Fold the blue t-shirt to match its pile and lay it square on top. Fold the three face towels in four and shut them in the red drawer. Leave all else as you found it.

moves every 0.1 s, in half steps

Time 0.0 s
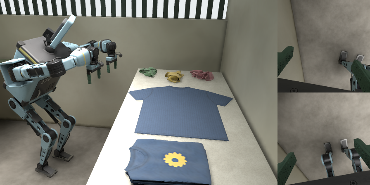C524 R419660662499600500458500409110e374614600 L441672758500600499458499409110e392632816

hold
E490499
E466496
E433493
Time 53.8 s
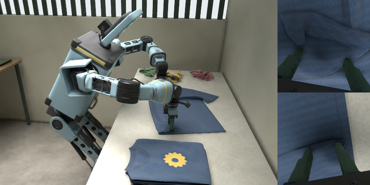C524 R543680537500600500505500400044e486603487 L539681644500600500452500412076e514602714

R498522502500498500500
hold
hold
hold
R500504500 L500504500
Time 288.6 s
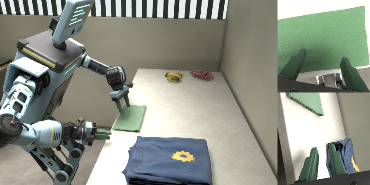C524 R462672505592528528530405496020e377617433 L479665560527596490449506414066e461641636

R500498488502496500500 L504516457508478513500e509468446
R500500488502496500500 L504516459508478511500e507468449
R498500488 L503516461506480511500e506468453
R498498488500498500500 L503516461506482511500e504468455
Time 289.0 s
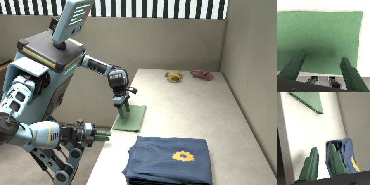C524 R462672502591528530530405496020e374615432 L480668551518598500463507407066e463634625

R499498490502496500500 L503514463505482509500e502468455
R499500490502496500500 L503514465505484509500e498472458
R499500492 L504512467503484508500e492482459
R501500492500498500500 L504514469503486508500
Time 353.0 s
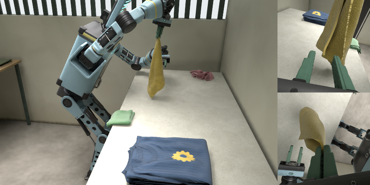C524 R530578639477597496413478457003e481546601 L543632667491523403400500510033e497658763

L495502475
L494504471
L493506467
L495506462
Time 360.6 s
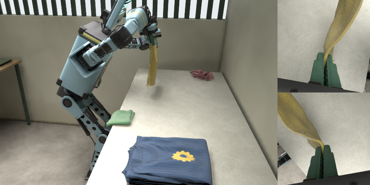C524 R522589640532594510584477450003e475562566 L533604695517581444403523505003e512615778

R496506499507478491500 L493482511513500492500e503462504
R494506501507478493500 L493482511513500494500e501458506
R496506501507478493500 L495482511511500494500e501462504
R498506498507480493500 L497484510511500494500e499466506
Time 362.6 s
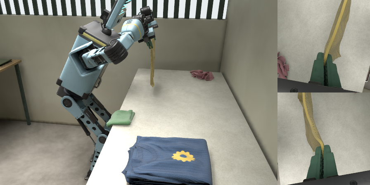C524 R520593639537583541593465487003e469577551 L529593701529590466407534513003e510590780

hold
B493500500
B480500500
B464500501
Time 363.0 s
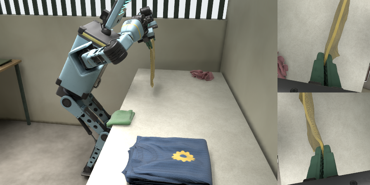C524 R518593639536584541593466487003e466577552 L527593702528590467407534513003e506590781

B452500501
B444499501
B442499501
B444500501
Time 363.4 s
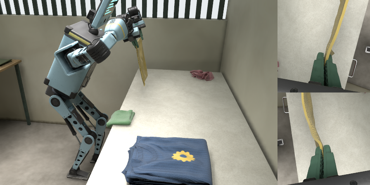C524 R494593642537583541593465488003e444576555 L502593705529590467407534512003e483590784

L502500500 B450500500
B461500500
B475500501
B490500501
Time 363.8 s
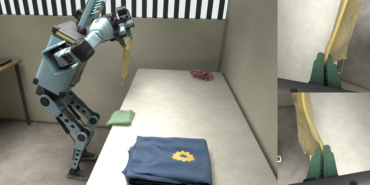C524 R476592645537583541593465488003e426576557 L485592708529590466407535512003e466590786

hold
hold
hold
hold
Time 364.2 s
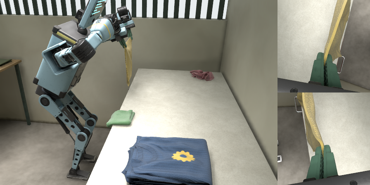C524 R477593645536583542593466488003e426577557 L485593708528590467407534512003e466590786

hold
hold
hold
hold
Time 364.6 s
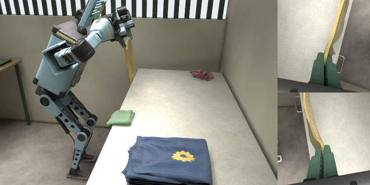C524 R476593645536583541593466488003e426576557 L485593708529590467407534512003e465590786

hold
hold
hold
hold
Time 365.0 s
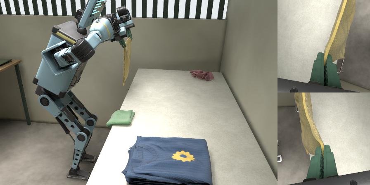C524 R476593645536583541593465488003e426576557 L485593708529590467407534512003e465590786

hold
hold
hold
hold
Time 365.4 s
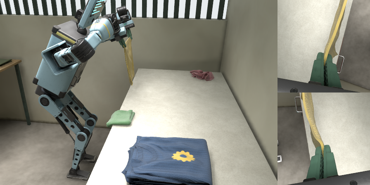C524 R476593645536583541593465488003e426576557 L485593708529590467407534512003e465590786

hold
hold
hold
hold
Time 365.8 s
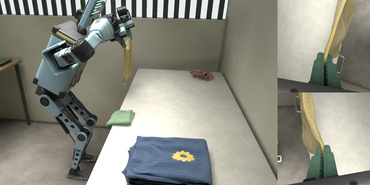C524 R476593645536583541593466488003e426576557 L485593708529590467407534512003e465590786

hold
hold
hold
hold
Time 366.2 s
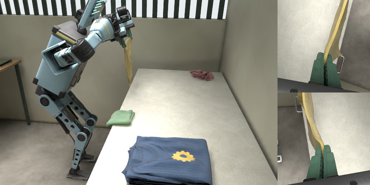C524 R476593645536583542593465488003e426576557 L485593708529590467407534512003e465590786

hold
hold
hold
hold
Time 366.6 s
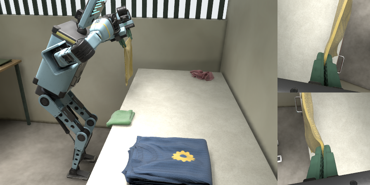C524 R476593645536583542593465488003e426576557 L485593708529590467407534512003e465590786

hold
hold
hold
hold
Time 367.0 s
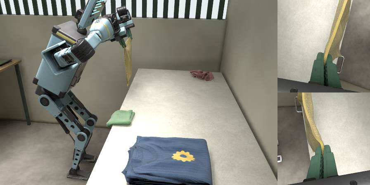C524 R476593645536583541593465488003e426576557 L485593708529590467407534512003e465590786

hold
hold
hold
hold
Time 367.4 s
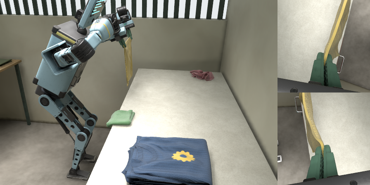C524 R476593645536583542593466488003e426576557 L485593708529590467407534512003e465590786

hold
hold
hold
hold
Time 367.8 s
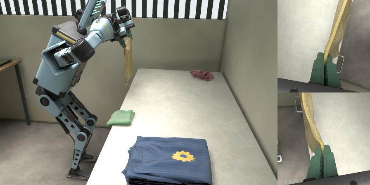C524 R476593645536583541593466488003e426576557 L485593708529590467407534512003e465590786

hold
hold
hold
R506504499500500502500 L506504499500500502500
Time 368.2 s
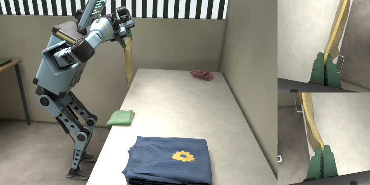C524 R476593645536583542593466488003e426576557 L485593708529590467407534512003e465590786

R512508496 L512510500e495496507
R518514496501500504500 L518516500501500504500e495496507
R517516494501500506500 L520516499501500506500e497500506
R517522494499500508500 L518520500501500506500e499504504
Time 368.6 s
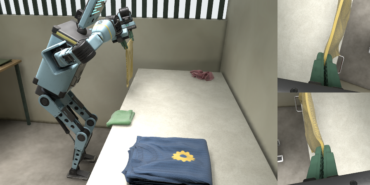C524 R479595644534584542594469488003e427578558 L488595707525591467406531512003e465590787

R518524496499500508500 L516526500501500506500
R512530498501500508500 L512530500501500506500
R506532499501500506500 L508534501501500506500
R504534497501500506500 L504534499501500506500
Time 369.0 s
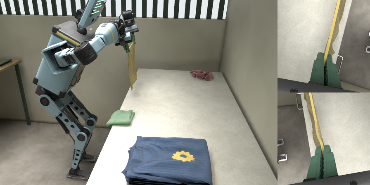C524 R482601643529586542596474487003e429581558 L491602707521592467404526512003e465593788

R502534498501500506500 L502534500501500506500
R502532500501500506500 L500532500501500506500
R500528500 L500528500501500506500
R500524500501500504500 L500522500
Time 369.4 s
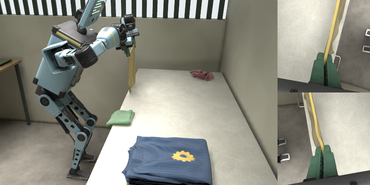C524 R483608643526587542597477487003e430584557 L491608707518593468403523512003e465597788

R500520500 L500518500500502502500
R500510500 L498512500
L498504500500500502500
hold
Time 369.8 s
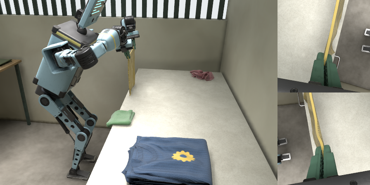C524 R482611643525587542597479487003e430586557 L491611707516593468403521513003e465598789

hold
R500500500
R500500500500498502500
hold
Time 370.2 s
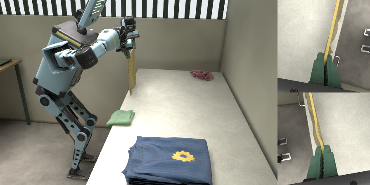C524 R482611643524587543597479487003e430586557 L491611707516593468403521513003e465598789

hold
hold
hold
hold
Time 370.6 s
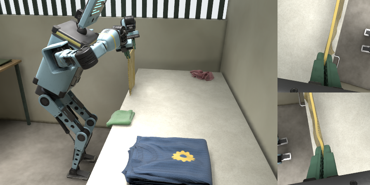C524 R482611643524587543597479487003e430586557 L491611707516593468403521513003e465598789

hold
hold
hold
hold
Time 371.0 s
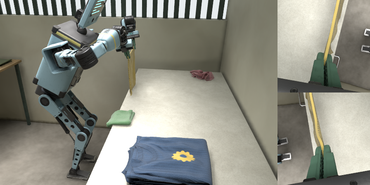C524 R482611643524587543597479487003e430586557 L491611707516593468403521513003e465598789

hold
hold
hold
hold
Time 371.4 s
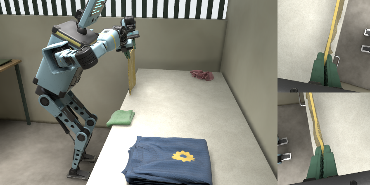C524 R482611643524587543597479487003e430586557 L491611707516593468403521513003e465598789

hold
hold
hold
hold
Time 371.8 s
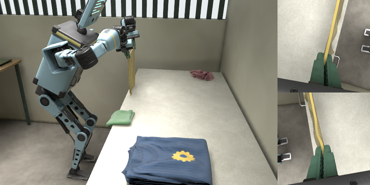C524 R482611643524587543597479487003e430586557 L491611707516593468403521513003e465598789

R506510499 L506510499500500502500
R510520499500500502500 L512520498
R514524498501500504500 L514524498503500504500
R516524498501500504500 L514524498
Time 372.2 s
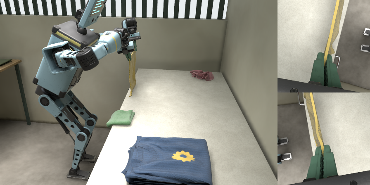C524 R485615643523587543597481487003e431588557 L493615707514594469403519513003e465600788

R516524498e504504503 L516524498501500504500
R518524498501500504500 L518524498
R520524497501500504500 L520526497501500504500
R524526497501500506500 L524526497501500506500
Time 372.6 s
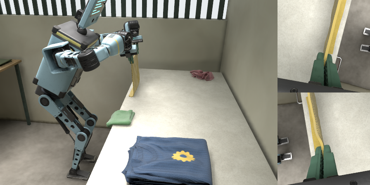C524 R488620643521588543598483487003e432589558 L497620707512594469402517513003e466603787

R528528496501500506500 L528528496501500506500
R532528496501500506500 L530528498501500506500e505506491
R534530496501500506500 L532530496501500506500
R535530493501500506500 L536530495501500506500
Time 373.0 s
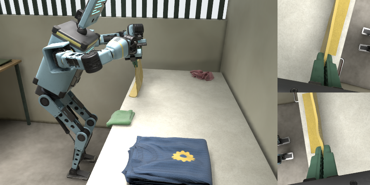C524 R495626642517588544598488487003e436593560 L503626706508595469402512513003e468605785

R539534493501500506500 L540534495501500508500
R544536494501502506500 L542536495501500506500
R550538494501502506500 L548540494501500506500
R554540493501500506500e528514531 L554542493503500506500
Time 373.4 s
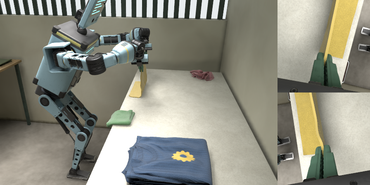C524 R504634640513589544599492487003e440597565 L513634705503595470401507513003e470608780

R558542493501500506500e528514533 L558542493503500506500
R559542492501500506500e529518537 L559542492501500504500
R553546491501500506500e529522537 L552546493501500504500
R546540494501500504500 L544540494501500504500
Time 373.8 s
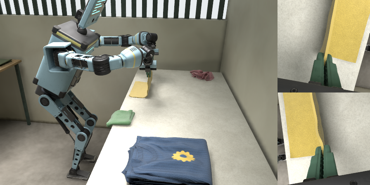C524 R518644639508589545599498487003e447601573 L526645703498596471401502513003e473611771

R530542496498500500500 L528542496500500500500
R516536498497502492500 L516536498499500492500
R502536498497502480500 L502536500498500482500
R492534499496500472500 L492532501496500472500
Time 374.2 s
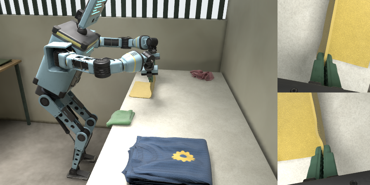C524 R520653638516589543598488487003e447605573 L529653702507595470401511513003e473615771

R484528502496500468500 L486528502496500468500
R480526503496500468500 L482526502494502469500e473518554
R478526503496500470500 L480524503494502471500
R478524503496500472500 L478522501494500472500
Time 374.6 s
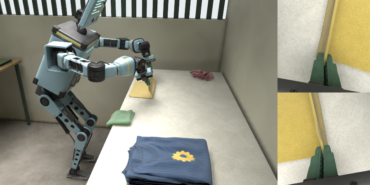C524 R516658639536584541593466487003e440608564 L525658703528590467407534512003e467620782

R478524503497500474500 L478522501494500472500
R478520503497500474500 L478520501495502474500
R478518503497500476500e477510479 L478518503497502476500
R478518503497500478500e480514482 L478516503497500478500
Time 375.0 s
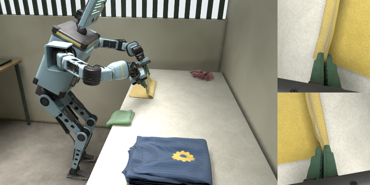C524 R512662639549578539586451488003e435611559 L521663703543583465414549512003e462624790

R478516503497500480500e480516482 L478514503497500480500
R476516503497498480500 L478514503495500480500
R478514503498500482500 L478512503496500482500
R480512503498500484500 L478512503498500484500
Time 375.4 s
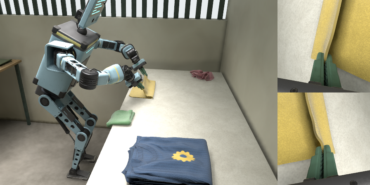C524 R507666640560570538578439490003e431615556 L516666704554576463422561510003e457628795

R480510503498500484500 L480510503498500484500
R480510503498500484500 L480508501498500484500
R480510503498500486500 L480508503498500486500
R482508502498500488500 L482508502498500488500
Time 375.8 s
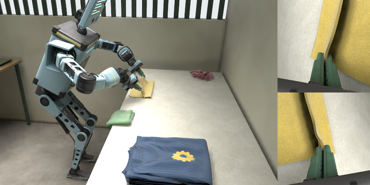C524 R502668641568563537571430491003e427620554 L511668705563568462429570509003e453632798

R490504501499500492500 L490504501499500492500
hold
L500500500
hold
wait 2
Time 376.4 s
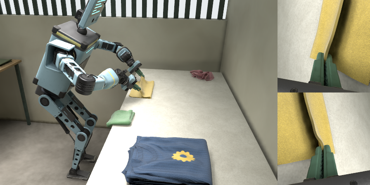C524 R501668641569562537569428491003e426622554 L510668705564567462431572509003e452633798

R496504501499500496500 L496504501497500496500
R490508503499500492500 L492508501497500492500
R486512504498500488500 L490510501498500488500
R484512504498500486500 L488510502498500486500
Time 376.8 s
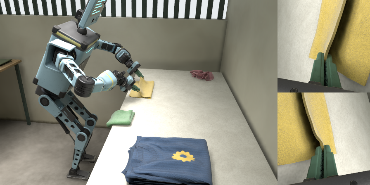C524 R499670641573558536564424492003e424625553 L509670705568562461436576508003e450635799

R480514505498500484500 L482512502498500484500e481514511
R476514505498500482500 L478514505498500482500
R474514505498500482500 L478514503498500482500
R474514505498500482500 L478512503496500484500
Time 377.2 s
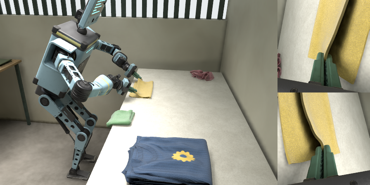C524 R495673642579550536556417493003e420632553 L505673706575554461444583507003e445639801

R478512505498500486500 L478510503496500486500
R480512505498500488500 L480510505498500488500
R484510504499500490500 L484508504499500490500
R486506504499500492500 L488506502499500492500
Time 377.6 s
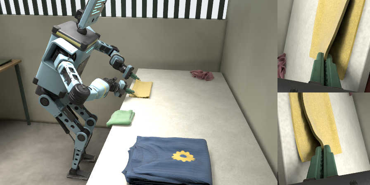C524 R490675643583543535548413494003e416637553 L501675707579547460452587506003e441642803

R492502503
L498500500500500498500
R500500500
L500500500
R500500500500500500517 L500500500500500500517
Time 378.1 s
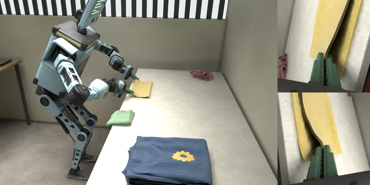C524 R489676644584542535547412494003e415638553 L500675707580545460453588506003e440643803

R498498500 L498498500
R496496501 L496496501
R494494501e504492497 L496494501
R494494501 L496494501
